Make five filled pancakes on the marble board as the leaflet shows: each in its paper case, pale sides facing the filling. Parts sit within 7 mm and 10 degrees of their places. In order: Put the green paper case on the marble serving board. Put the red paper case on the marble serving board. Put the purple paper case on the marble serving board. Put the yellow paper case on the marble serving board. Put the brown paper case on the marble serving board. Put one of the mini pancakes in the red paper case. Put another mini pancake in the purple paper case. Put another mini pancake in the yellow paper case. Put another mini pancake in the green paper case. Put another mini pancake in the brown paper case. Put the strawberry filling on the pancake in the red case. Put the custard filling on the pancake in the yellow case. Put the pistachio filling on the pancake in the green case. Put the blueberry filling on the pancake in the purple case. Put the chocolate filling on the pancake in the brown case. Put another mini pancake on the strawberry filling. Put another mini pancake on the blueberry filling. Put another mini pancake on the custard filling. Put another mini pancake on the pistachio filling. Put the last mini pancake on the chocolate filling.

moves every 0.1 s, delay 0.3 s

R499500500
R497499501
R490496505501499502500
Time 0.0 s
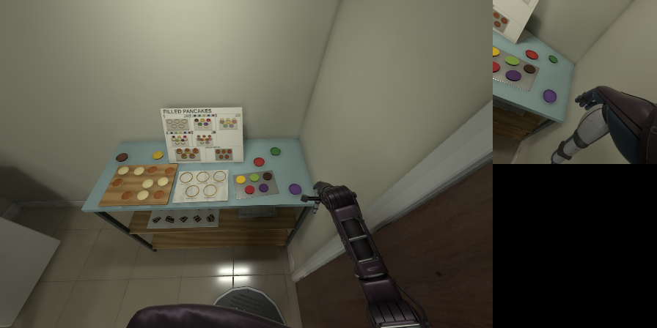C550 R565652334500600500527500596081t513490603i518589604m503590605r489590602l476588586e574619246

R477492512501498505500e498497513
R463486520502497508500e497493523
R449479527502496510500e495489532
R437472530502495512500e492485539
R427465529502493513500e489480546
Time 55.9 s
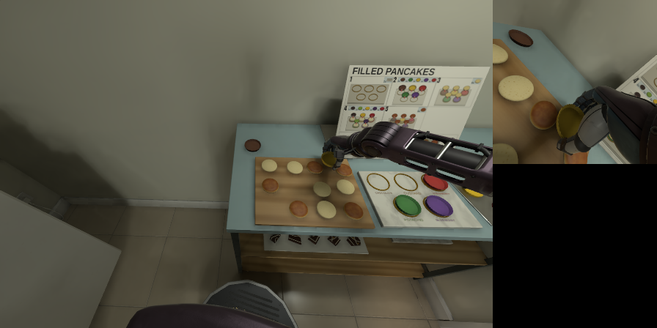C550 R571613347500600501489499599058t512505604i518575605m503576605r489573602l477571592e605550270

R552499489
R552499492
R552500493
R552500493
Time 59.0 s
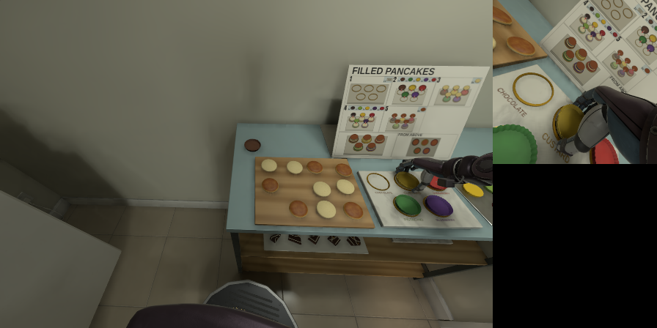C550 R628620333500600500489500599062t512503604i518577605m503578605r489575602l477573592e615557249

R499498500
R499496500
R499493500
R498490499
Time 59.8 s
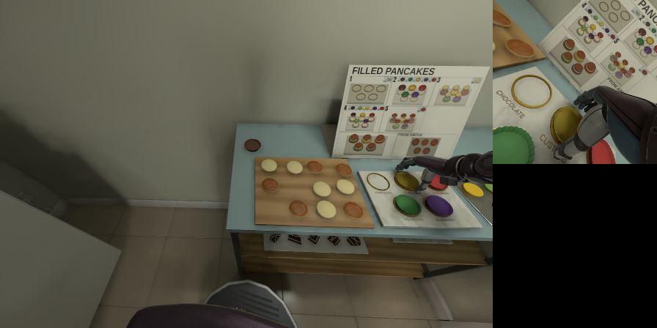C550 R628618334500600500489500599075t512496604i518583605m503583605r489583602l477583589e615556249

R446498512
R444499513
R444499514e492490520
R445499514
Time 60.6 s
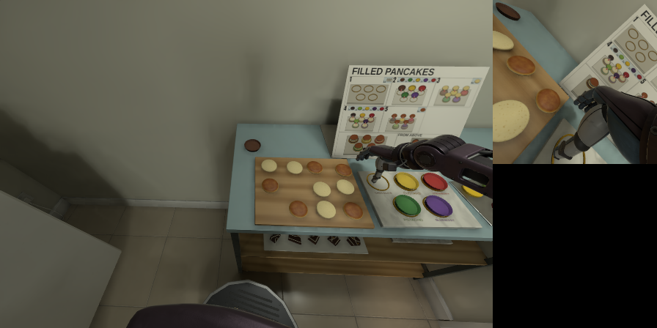C550 R594615342500600500489500599075t512496604i518583605m503583605r489583602l477583589e612550257

R446500517
R446499518
R447499519
R448499520e469502532
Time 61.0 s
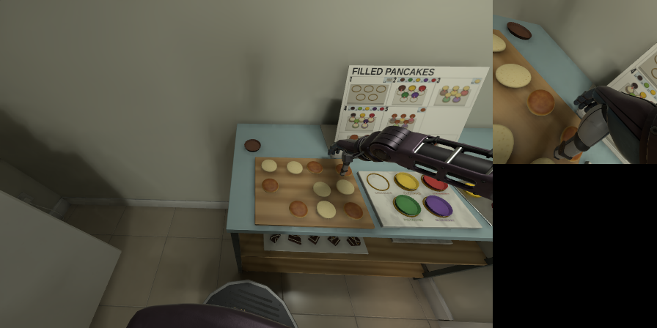C550 R572615348500600500489500599075t512496604i518583605m503583605r489583602l477583589e606550269

R448500520
R448499521
R447499522e459503529
R448499522e457503528
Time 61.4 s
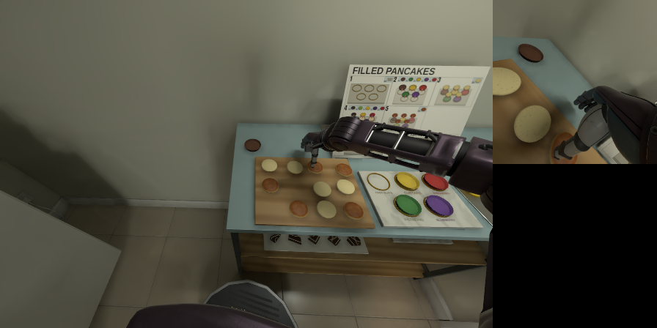C550 R550614356500600500489500599075t512496604i518583605m503583605r489583602l477583589e594550283

R449500523e453506524
R450501524e450508521
R454502522e450508517
R462505518
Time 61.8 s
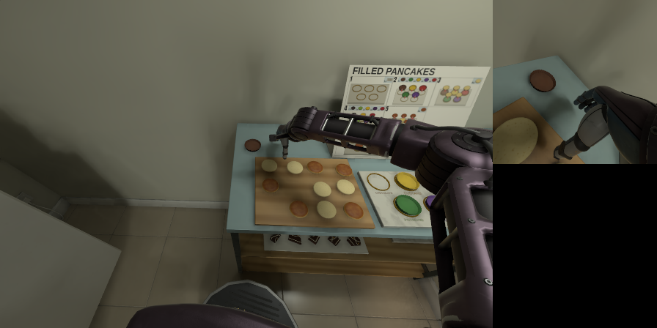C550 R529615365500600500489500599075t512496604i518583605m503583605r489583602l477583589e577552295

R474508513
R484510508
R492508504e490513501
R496506501e496512500
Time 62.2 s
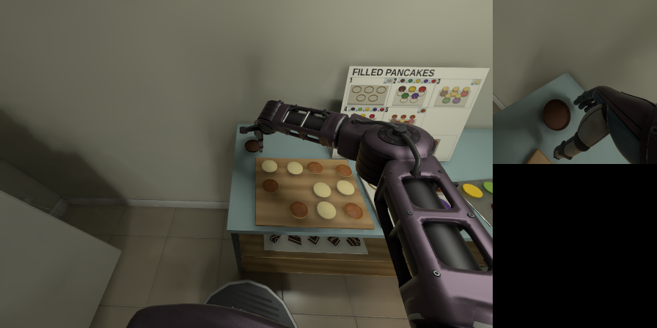C550 R511617374500600500489500599075t512496604i518583605m503583605r489583602l477583589e558557301

R499503500
hold
hold
hold
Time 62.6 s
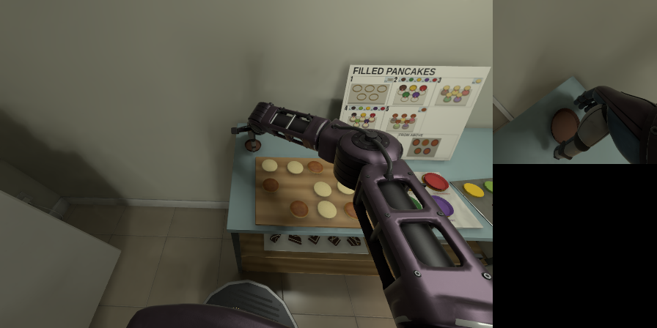C551 R506619376500600500489500599075t512496604i518583605m503583605r489583602l477583589e551560302

R500503500
R500507500e500509498
R500509499e499512499
R500509499e500511498
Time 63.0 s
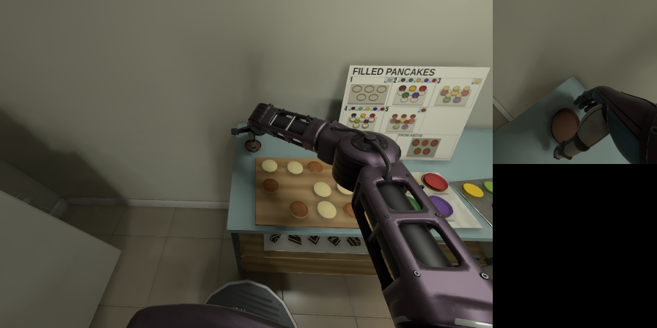C550 R506620376500600500489500599075t512496604i518583605m503583605r489583602l477583589e551561302

R500506499e499509499
R499504499e499508499
hold
hold
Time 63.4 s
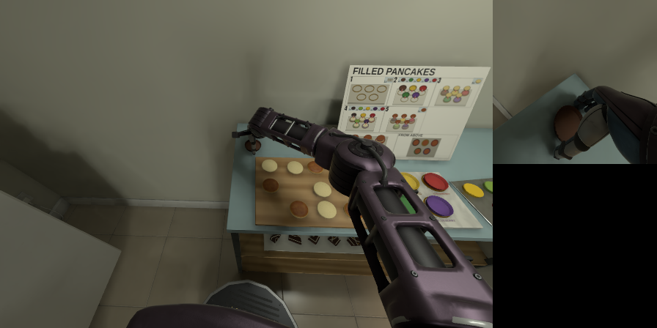C550 R506623377500600500489500599075t512496604i518583605m503583605r489583602l477583589e551564302

hold
Rt501506500i500494500m500495500r500494500l500496502
hold
Rt500506500i500495500m500495500r500494500l500496502
Rt500502500i500499500m500499500r500496500l500496501
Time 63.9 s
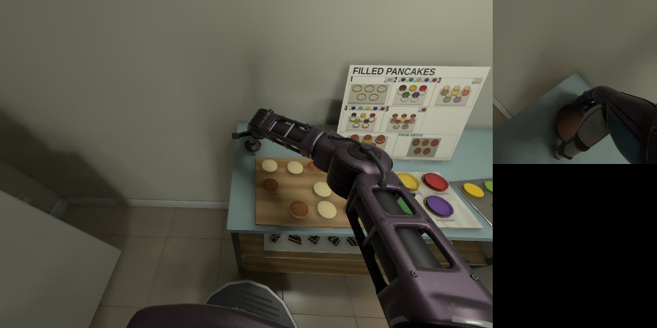C550 R506624377500600500489500599074t512496604i518582605m503583605r489583602l477583589e551566301

Rt500506500i500496500m500498500
Rt500502500i500498500m500497500
Rt500505500i500497500m500498500
R499498499t500504500i500498500r500495500l500496501
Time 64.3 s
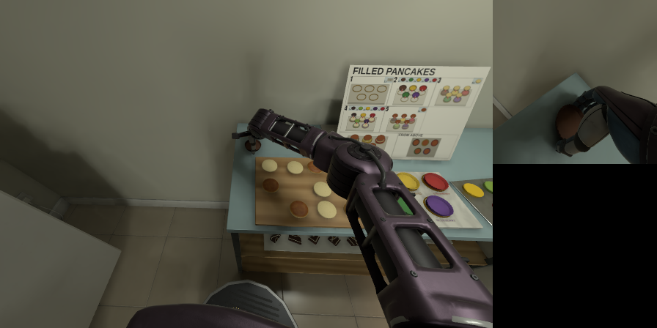C550 R506624377500600500489500599062t513502604i518577605m503577605r489576602l477576591e551566301

R499496499m500499500l500495501e501503499
R500493499t500503500i500498500r500495500e502505499
R500492499t500502500r500500501
R500491500
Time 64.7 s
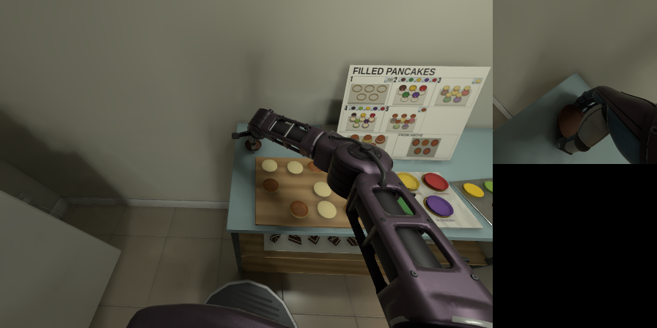C550 R506624377500600500489500599057t513505604i518574605m504576605r489572602l477574591e551566301

R499492500t500502500
Rt500501500i500499500
Rr500501499
hold
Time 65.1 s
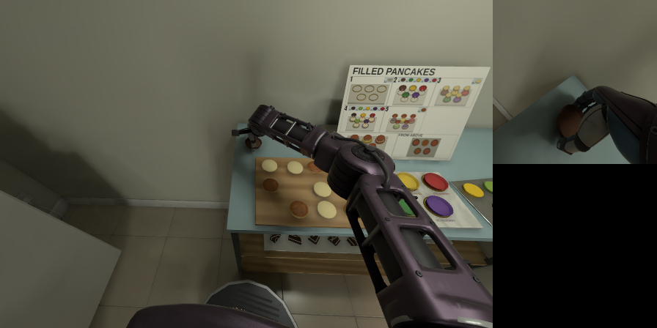C550 R506621377500600500489500599057t513505604i518574605m504576605r489572603l477571592e552567301

hold
R503493498
R508486496r500499500
R518483491
R528484486
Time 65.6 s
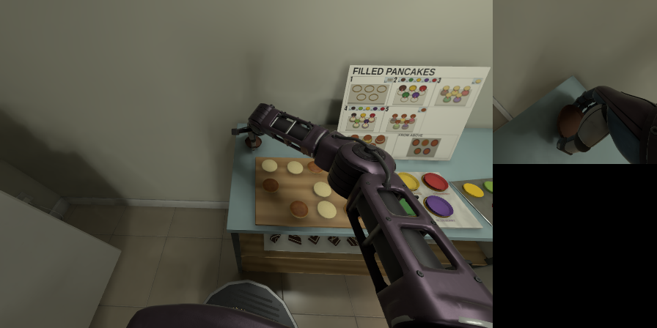C550 R506620377500600500489500599057t513505604i518574605m504576605r489573602l477571592e552567301

R540489482
R547494479e549495483
R550498477e550496478
R550499477e547497475
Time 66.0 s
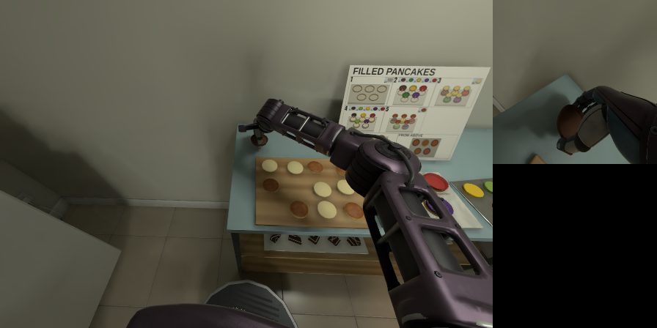C550 R513614373500600501489499599057t513505604i518574605m504576605r489572602l477571592e562564300

R549500477e544497472
R550500477e541498470
R549500478e537497469
R549500478e534496468
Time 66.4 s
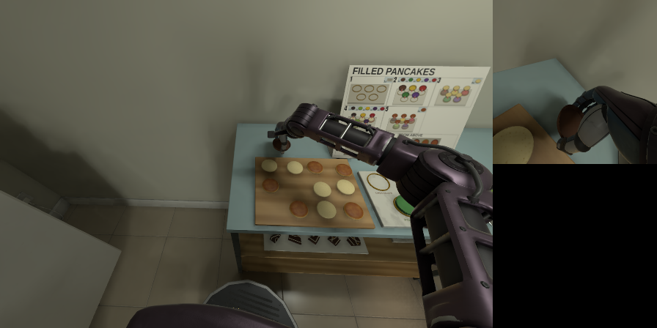C550 R533613365500600501489499599057t513505604i518574605m504576605r489572602l477571592e581562291

R549499478
R549500477
R549500477
R549500478
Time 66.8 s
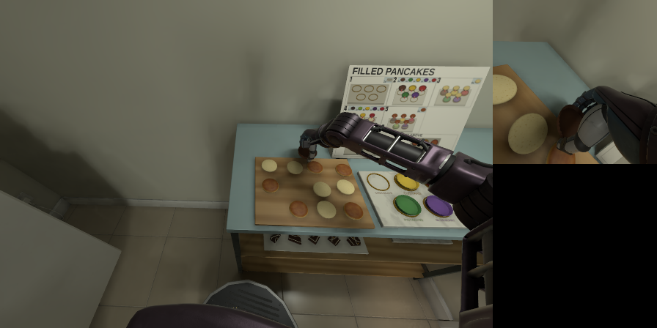C550 R554613356500600501489499599057t513505604i518574605m504576605r489572602l477571592e597561279

R549499478
R549499478e517493467
R549500478
R548500478
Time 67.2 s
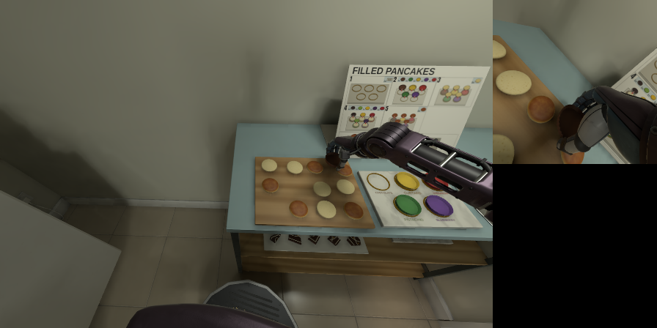C550 R575613347500600501489499599057t513505604i518574605m504576605r489572602l477571592e608560265

R542504481
R533507485
R521511490
R511512494
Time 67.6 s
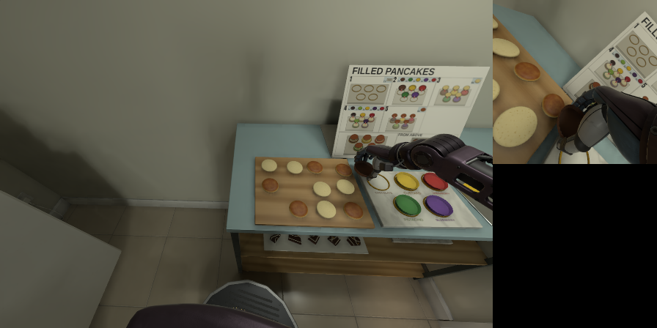C550 R595613338500600501489499599057t513505604i518574605m504576605r489572602l477571592e614558251

R504511497
R501508499
R499505500
R499503500
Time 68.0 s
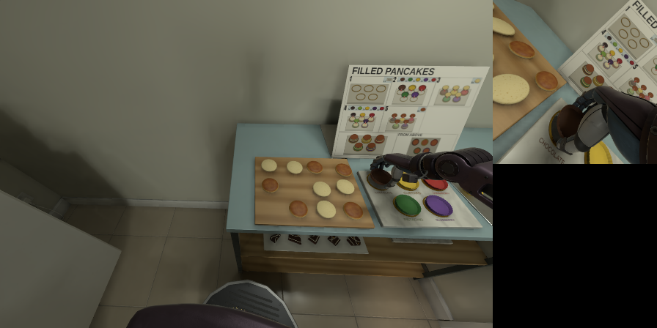C550 R606617334500600500489500599057t513505604i518574605m504576605r489572602l477571592e616560246

hold
hold
hold
R498500499
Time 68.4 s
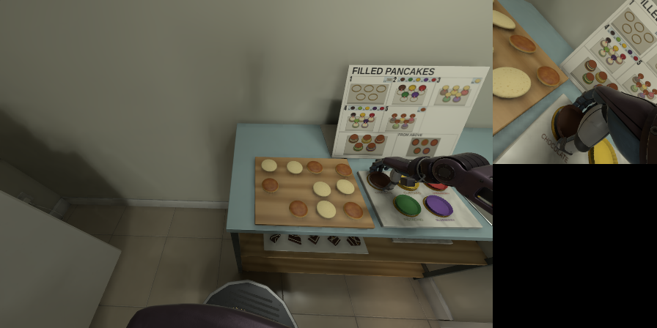C550 R606620334500600500489500599057t513505604i518574605m504576605r489572602l477571592e615561246

hold
R498500498
R498499499
hold
hold
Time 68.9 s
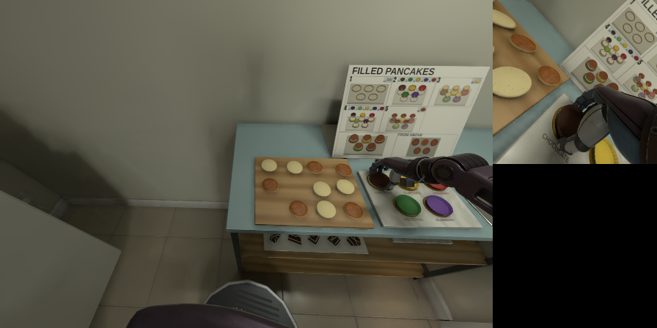C550 R606620334500600500489500599057t513505604i518574605m504575605r489572602l477571592e615561246

Rt500501500
Rt500501500i500501500m500501500
Rt500498500i500502500m500502500r500502500l500502500
Rt500495500i500505500m500505500r500505500
Rt500490500i500508500m500508500r500510500l500511497
Rt500492500m500505500r500509500
Rt500496500
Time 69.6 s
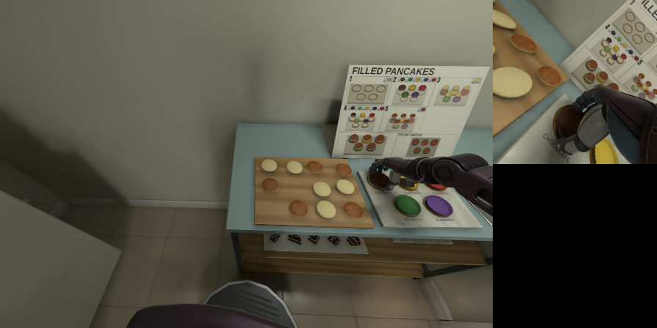C550 R606620334500600500489500599059t513505604i518575605m503576605r489572602l477571592e615561246

Rl500503499
R499498499
R499497499
R499494500
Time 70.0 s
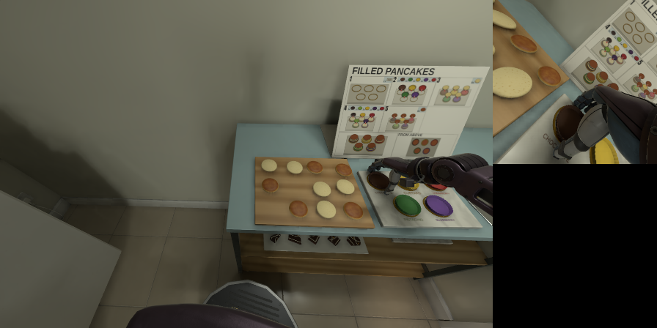C550 R606620334500600500489500599075t513496604i518583605m503583605r489583602l477582589e615561246

R499490500
R495484500
R487477502500499500500
R478478504500497500500
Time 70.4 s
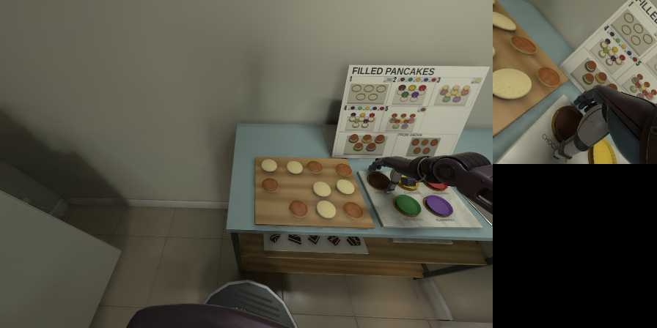C550 R606619334500600500489500599074t513496604i518583605m503583605r489583602l477582589e616560246

R470487505500495500500
R470496505500496500500e497498511
R476500504500497500500e498497508
R484502503500498500500
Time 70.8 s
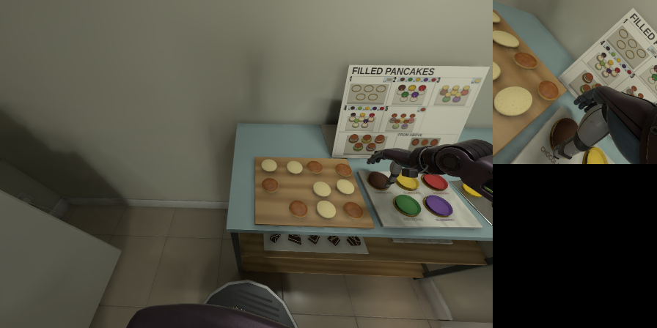C550 R600611335500600500486500599074t513496604i518583605m503583605r489583602l477582589e616558246

R491502501
hold
hold
hold
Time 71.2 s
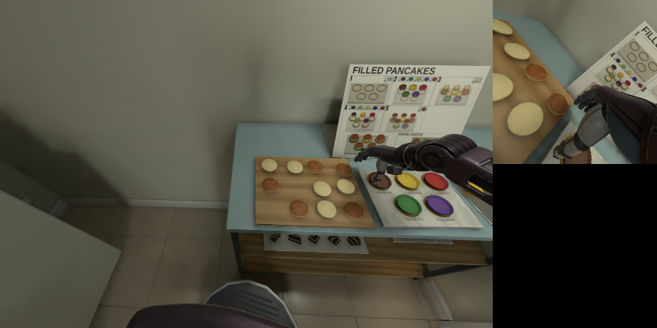C550 R592611336500600500482500598074t513496604i518583605m503583605r489583602l477582589e615557250

Rm500499500
Rt500499500i499502500m500488499r500494500l500499500
Rt500496500i497504500m500466486r501472494l501484504
Rt500495499i496505499m501460470r502455476l505460495
Rt500495499i496504499m502469460r502460461l506454472
Rr502479461l503469458
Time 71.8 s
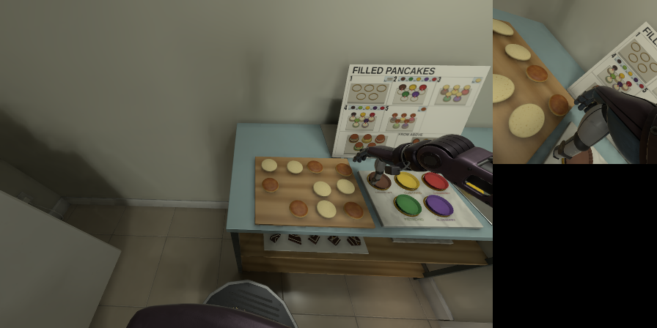C550 R591611336500600500482500598072t513495604i517584605m503575605r489579602l477580590e615557250

Rl501492466
Rl500501487
Rr500500497
R496498500500499500500t500508501i499492500l500501498
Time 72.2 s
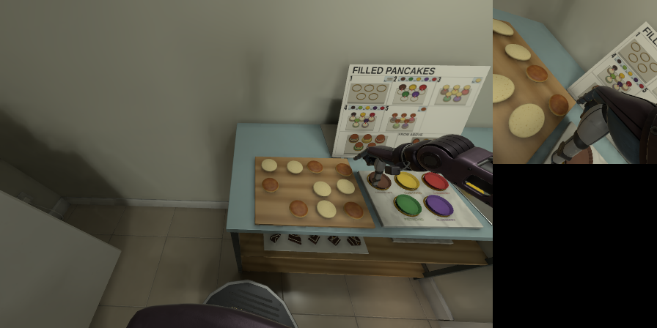C550 R591611336500600500482500598061t513489603i513589604m505537565r492534561l482531559e615557250

R490497502t500512497i500488495
R481496503500497500500t500512494i500489493
R471496505500496500500t500512488i500490488
R461497507500495500500t500508496i500498500m500500499
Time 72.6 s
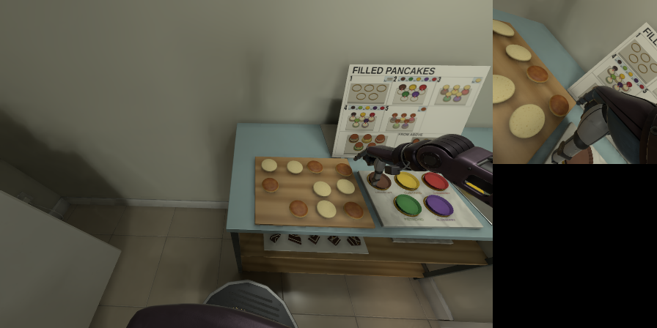C550 R590611336500600500482500598054t513494604i512583605m505537563r491533556l482533551e615557250

R452498509500494500500t500503499i500497499m500500497r500501498l501500498
R448499509500492500500t500501496i500499497m500500499r500501500l501500500
R446499509500492500500t500502498i500497497r500500499l500500499
R446500509500493500500i500499499m500500499r500500499l500500499e483500530
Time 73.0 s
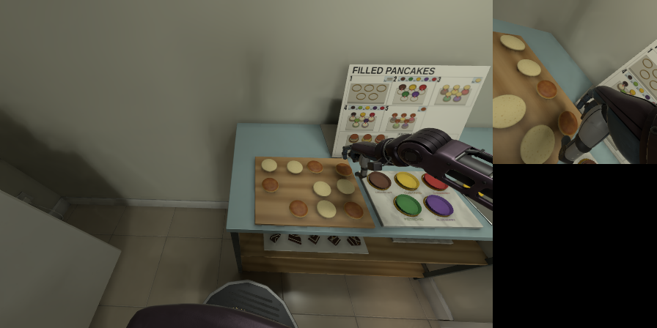C550 R578610339499600500476500597034t513508596i512573598m505537562r491533555l482533550e613557255

R446500510500493500500t500500498i500501499m500500501r500500501l500500501
R446499510500492500500t500502498i500498499m500499500r500500501l501500500
R447499510500492500500t500499498i500500497m500500502l500500501
R448503509500493500500t500501500i500498499m500500501
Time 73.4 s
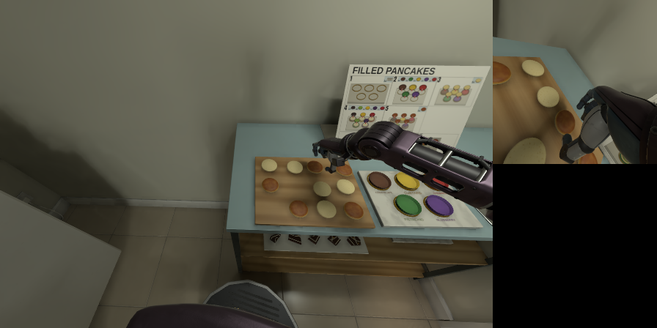C550 R556610343500600500466500594031t513509594i512570595m505537561r492534554l482533549e607559267

R448507509501493500500m500500498r500500498l500500499
R454512508501494500500t500499499i500501499m500501500r500500501l500499500e473506524
R464516506500495500500m500500501r500500501
R476517503500497500500l500500501
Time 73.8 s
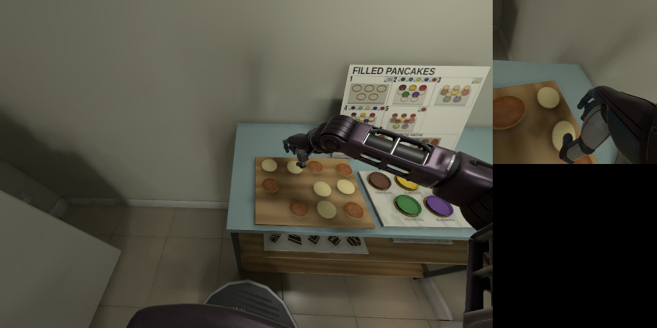C550 R535611347500600499456500590030t513510592i513569593m505536562r492534555l482533550e597560280

R486515501500498500500
R493511500
R497507500
R499503500501500500500
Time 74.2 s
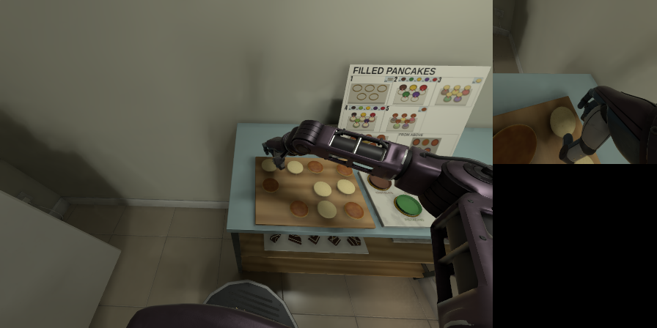C550 R522617349500600499450500587032t513509591i513570592m505536563r492534556l482533550e587563288

hold
hold
hold
R499502499
